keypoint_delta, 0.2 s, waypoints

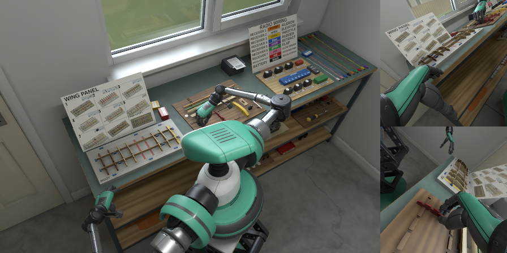R 118 1218 1096, -5 100 -5, -82 -7 -56, 0, tips 15 39 124, 24 54 125, 6 54 125, -10 40 65, -22 39 59. L -285 1233 621, 23 93 28, 11 26 -96, 96, tips 15 12 123, 21 -106 124, 4 -106 125, -13 -107 122, -28 -104 102. Base. Camera 2106, 3 75 66, 100 -4 0

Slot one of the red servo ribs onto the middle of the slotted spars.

R500499500497500498505501503t502515495i498493497m499493497r500500497l501500497 L500500500 B500500500
